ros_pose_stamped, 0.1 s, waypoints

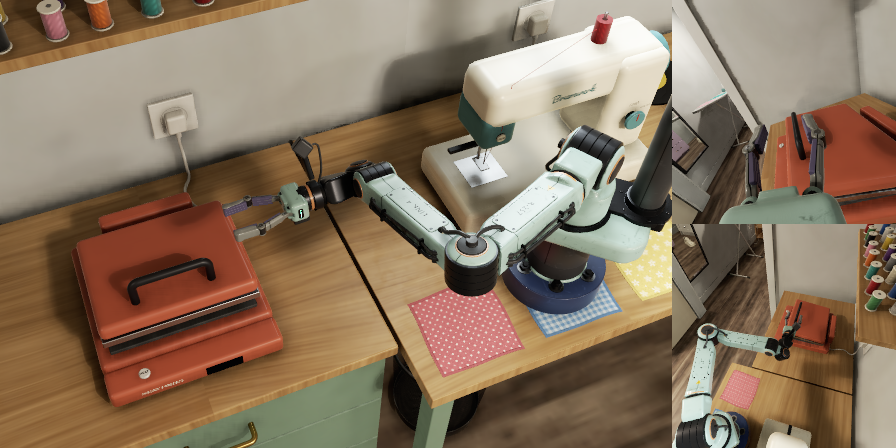R 261 -453 226, 71 -71 -3, -70 -70 -11, 45. Camera 913 -33 1143, -59 -24 -77, -38 92 0
pose: {position: {x: 0.2615, y: -0.4528, z: 0.2262}, orientation: {x: 0.649, y: -0.310, z: 0.656, w: 0.231}}
gripper: {position: 0.0455}

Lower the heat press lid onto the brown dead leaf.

finished: true
